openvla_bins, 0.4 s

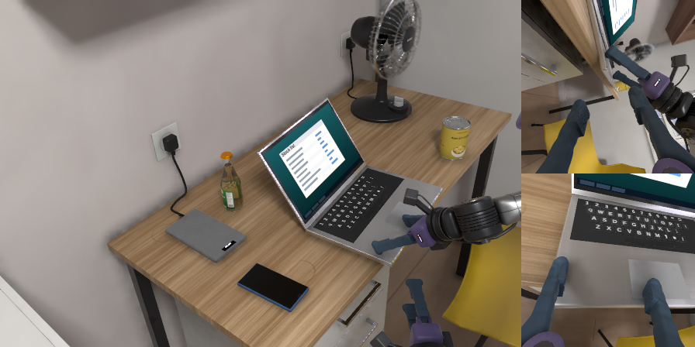R 291 131 1040, -48 24 84, 72 -44 54, 100. L 293 241 919, 7 -57 82, -8 -82 -56, 55. Camera 743, -8 -83 -56

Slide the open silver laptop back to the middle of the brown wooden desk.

125 126 126 127 130 129 255 128 128 128 128 128 128 141
